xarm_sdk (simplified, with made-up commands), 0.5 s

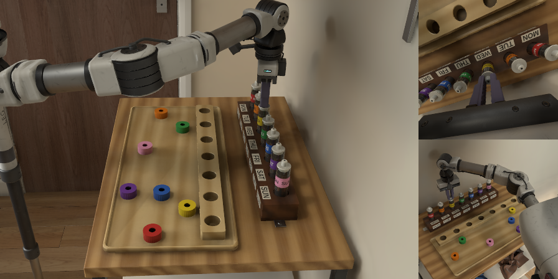R 815 303 135, 1 0 -100, -15 99 0, 11. Base. Camera 939 -804 696, -20 83 -53, 97 25 2
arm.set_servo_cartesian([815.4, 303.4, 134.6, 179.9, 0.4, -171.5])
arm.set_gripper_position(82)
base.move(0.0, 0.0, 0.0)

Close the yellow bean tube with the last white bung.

arm.set_servo_cartesian([815.2, 303.5, 117.5, 179.9, 0.4, -171.5])
arm.set_gripper_position(3)
